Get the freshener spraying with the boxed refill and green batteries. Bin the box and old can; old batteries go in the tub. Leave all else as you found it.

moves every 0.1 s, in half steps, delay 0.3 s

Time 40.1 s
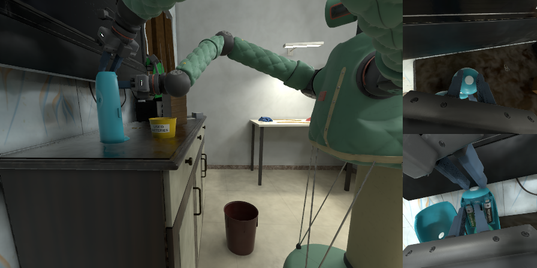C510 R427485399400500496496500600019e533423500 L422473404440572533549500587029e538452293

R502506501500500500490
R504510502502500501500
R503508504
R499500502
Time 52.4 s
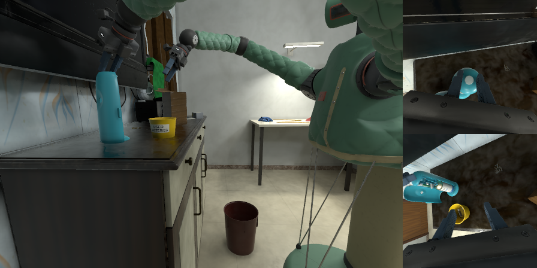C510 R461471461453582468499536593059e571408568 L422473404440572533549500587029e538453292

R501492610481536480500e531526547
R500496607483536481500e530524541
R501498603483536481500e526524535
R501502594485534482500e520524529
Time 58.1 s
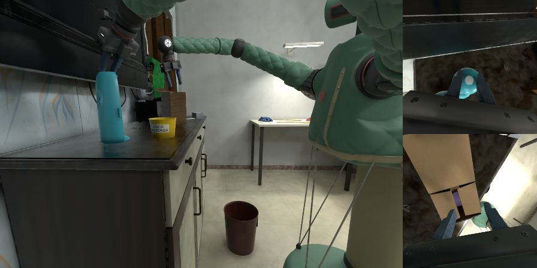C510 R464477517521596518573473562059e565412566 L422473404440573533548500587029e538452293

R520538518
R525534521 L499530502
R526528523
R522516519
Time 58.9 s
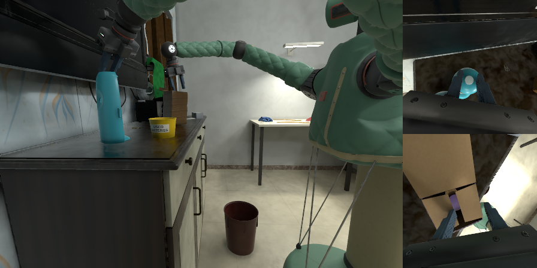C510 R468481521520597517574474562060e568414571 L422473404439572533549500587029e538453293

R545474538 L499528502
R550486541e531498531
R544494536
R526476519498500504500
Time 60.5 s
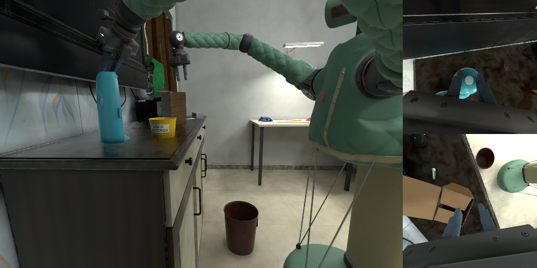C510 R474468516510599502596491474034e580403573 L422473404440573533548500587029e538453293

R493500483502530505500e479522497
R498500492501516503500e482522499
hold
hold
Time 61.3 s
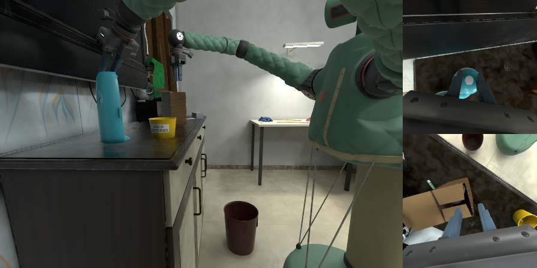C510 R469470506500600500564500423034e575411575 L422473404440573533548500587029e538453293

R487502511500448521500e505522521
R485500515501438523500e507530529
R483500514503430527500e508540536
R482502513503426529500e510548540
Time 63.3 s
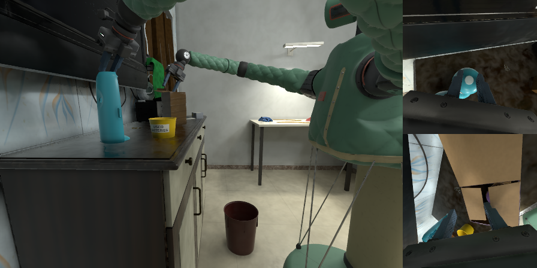C510 R454481509462586467565550557060e580440597 L422473405440573533548500587029e538453293

R497490496489500512500
R499484497486500517500
R501480498486500517500
R500478500487500516500
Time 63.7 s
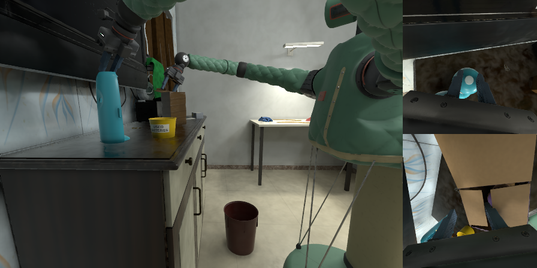C510 R452485508461585465564552556059e579441597 L422473405440573533548500587029e538452293

R499478497488500514500
R499478497489500512500
R499480497492500510500
R502486496494500506500e498502499
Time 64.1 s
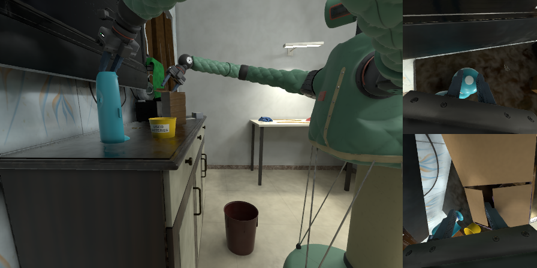C510 R451481507451576457557565550060e584446601 L422473405440573533548500587029e538453292

R502494496
hold
hold
hold
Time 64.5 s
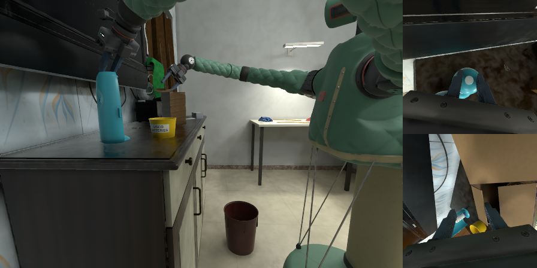C510 R451478507446570453553572546059e586447603 L422473405440573533548500587029e538453292

hold
R502498496
hold
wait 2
R495492493505500496500
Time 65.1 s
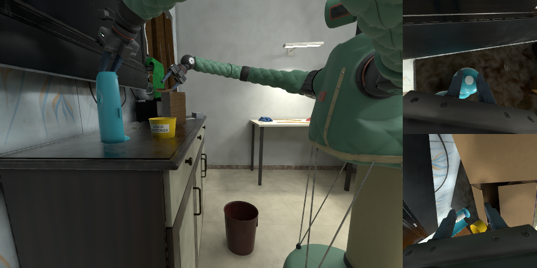C510 R451478507446569452552572545059e586447603 L422473405440573533548500587029e538453293

R491484488509500491500
R488482484511500488500
R487484486511500488500
R486488483511500488500
R485490485512500486500
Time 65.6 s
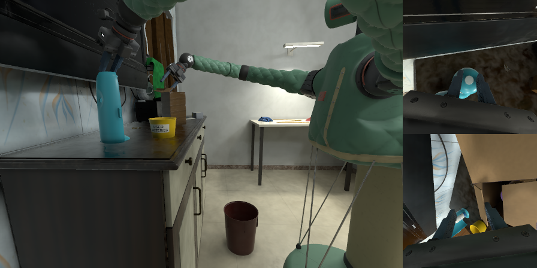C510 R450476506448572454554569547059e584445601 L422473405440573533548501587029e538453292

R484492484512500486500
R486494483510500490500
R492496489507500495500
hold
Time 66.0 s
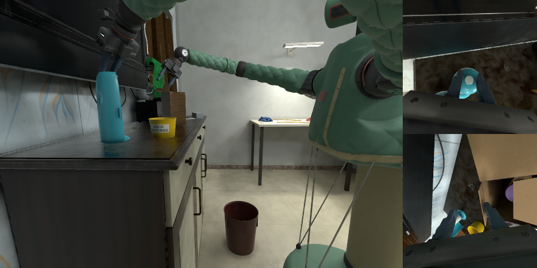C510 R447474503456581461561559553059e577440594 L422473405440573533548500587029e538453293

hold
hold
hold
R493500492501502498500
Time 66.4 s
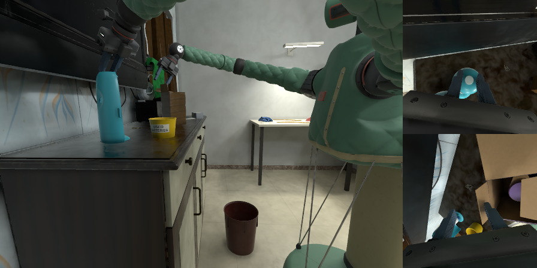C510 R445473501460585466564553556059e573437589 L422473405440573533548500587029e538453293

R485502485503502495500e471494470
R481504480e466492466
R483504481502500496500
R485506482
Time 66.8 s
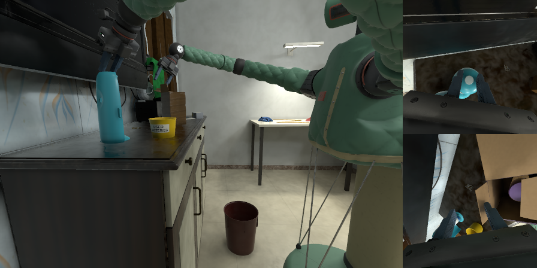C510 R444473501460585466564553556059e572436588 L422473405440573533548500587029e538453292

R486506488
R493504492
hold
R501496498
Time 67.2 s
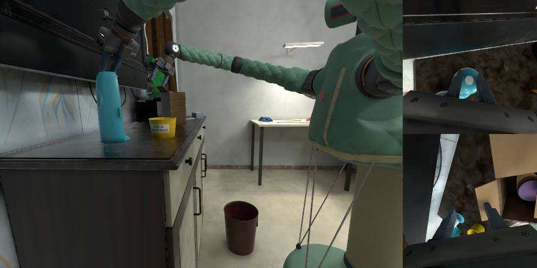C510 R440475497463587467566550556059e567435583 L422473405440573533548500587029e538453293

hold
hold
hold
R502498501
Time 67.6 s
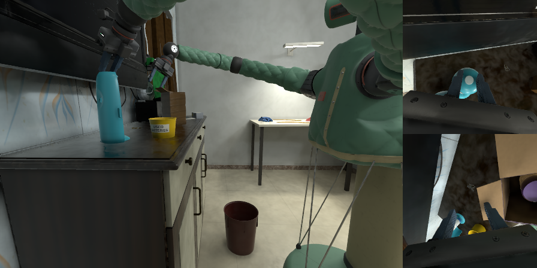C510 R439476496463587467566550556059e566435582 L422473405440573533548500587029e538453292

hold
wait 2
R510492508
R519486515
R525484521502498501500
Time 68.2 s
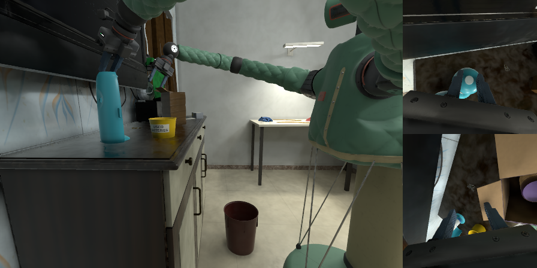C510 R439476496463587467566550556059e566435583 L422473405440573533548500587029e538453292

R527488522504498497500
R527494522505500496500
R524498518506500494500e504496502
R514498512e499496497
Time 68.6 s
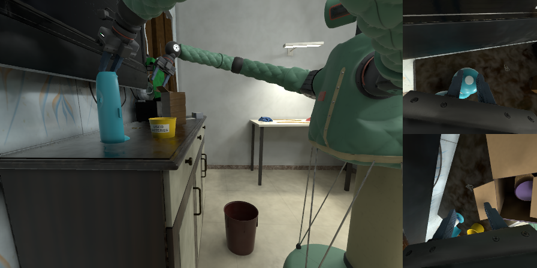C510 R442474499462587467565550557059e569435585 L422473405440573533548500587029e538453292

R505496503
hold
R501498498
hold
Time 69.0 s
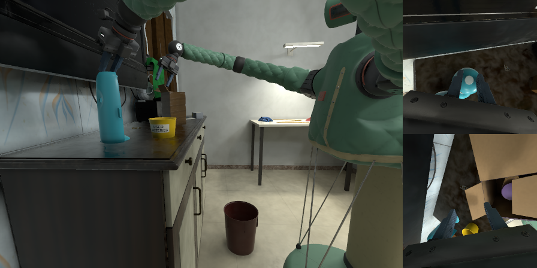C510 R446473503465589470567546559059e572433588 L422473405440573533548500587029e538452292

hold
R511492506507500492500
R519486515514500483500
R528484520524500472500
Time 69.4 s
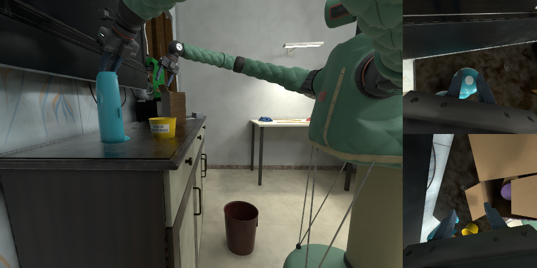C510 R447473503466589470567546559059e572434588 L422473405440573533548500587029e538453292

R534484525531502464500
R537484527536502460500e462456436
R536490529539500458500e457460429
R535498528540498456500e451470423
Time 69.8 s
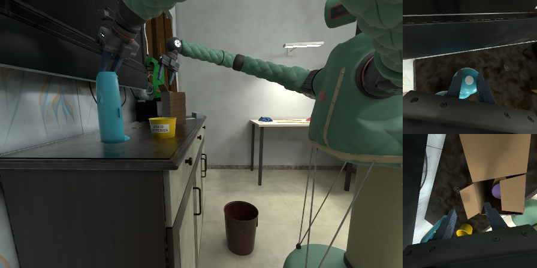C510 R450471506477595479572531562059e571429584 L422473405440573533548500587029e538453292

R532508524538500455500e447482423
R524522518536500458500e444494424
R517536514534500464500e445508433
R514542512522500476500e458518456
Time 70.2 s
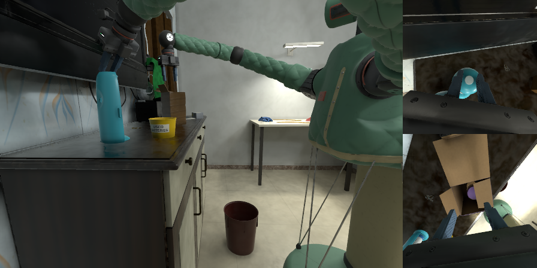C510 R457469512503600503576496565059e564420572 L422473405440573533548500587029e538453293

R514540512511500488500e477520483
R517538514e487520499
R516534513e492520507
R514528512e493520508
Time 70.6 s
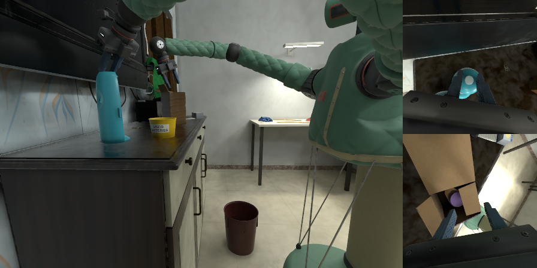C510 R462476516532590528568457559059e556420561 L422473405440573533548500587029e538452293

R515526510e494518506
R517518511
R517508514
R514492512
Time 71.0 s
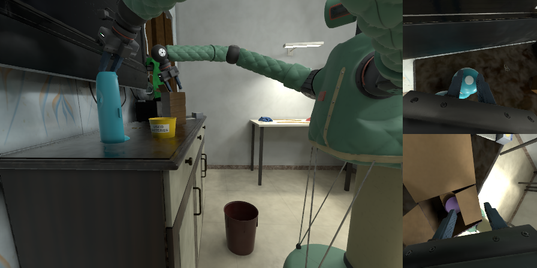C510 R465484519534589530567455558059e557422564 L422473405440572533548500587029e538453292

R510480508
R509474505
R509474505
R509472505
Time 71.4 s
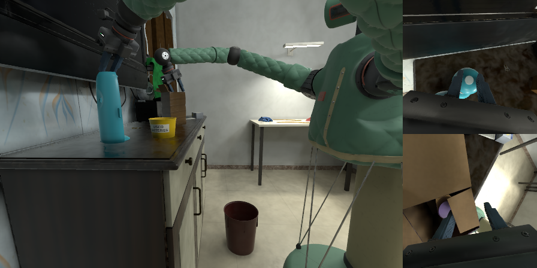C510 R468487522534589530567455558060e559423567 L422473405440573533548500587029e538453292

R507474504e495492488
R504484502e492496486
hold
R502498501
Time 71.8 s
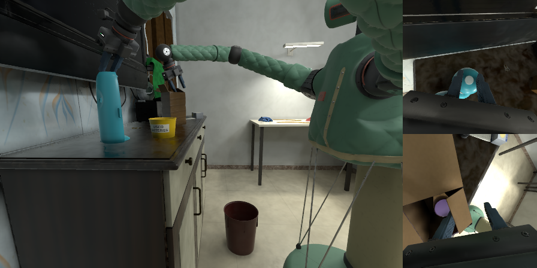C510 R469482523534589530568455558059e561421569 L422473405440572533548500587029e538453292

hold
hold
R501498498
R504492502
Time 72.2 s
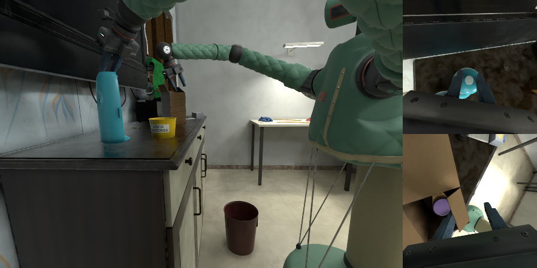C510 R470479523534589530567455558059e562420568 L422473405440572533548500587029e538453293

R511482508499500502500
R521478516495500504500
R529480523492500507500
R530490528492500510500
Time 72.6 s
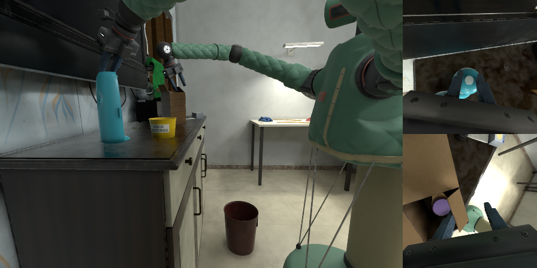C510 R470478524534589530568455558059e562420569 L422473405440573533548500587029e538453293

R530500528493500508500
R529504523494500506500e523508529
R525508521495500504500
R515500510496500503500 L498528499
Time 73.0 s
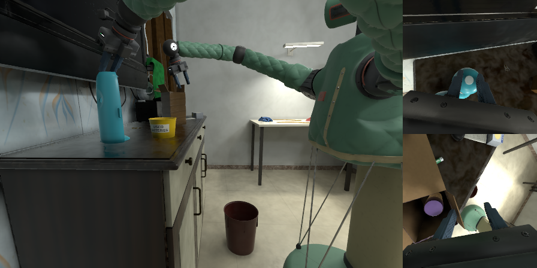C510 R475475528529592526570461560059e570419577 L422473405440572533549500587029e538453292

R496486495495500504500 L498530499
R483464481492502510475
R479444475490504515500e495490488
R481448472490520518500e496486486
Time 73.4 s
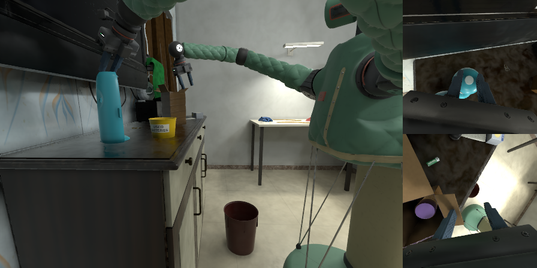C510 R480477532526594522571466562059e576421583 L422473405440573533549500587029e538453292

R484470466493546517500e489488483
R485492460497566514500e484490480
R485502453499582513500e482488474
R484506450502590513500e483486473
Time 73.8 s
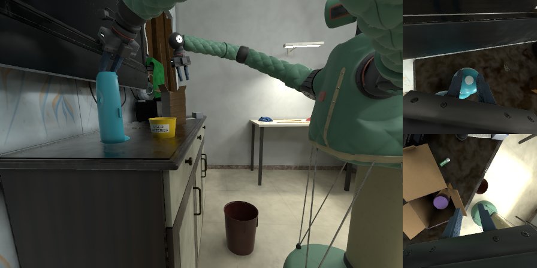C510 R476467527517598513581479555034e577418582 L422473405440573533549500587029e538453293

R485504453502590513500e483484473
R485504453501588514500e488480473
R486506458501584514500e488480473
R488502464500572512500e488482473
